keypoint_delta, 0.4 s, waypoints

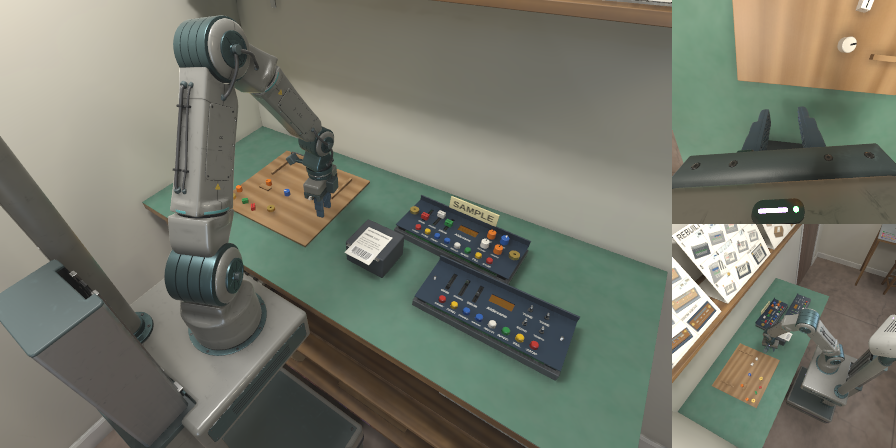R -79 719 816, 0 100 -1, 42 1 91, 33. Base. Camera 820, -4 69 72, 100 6 0

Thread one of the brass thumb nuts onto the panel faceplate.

R354502585504501500498500502 B500500500
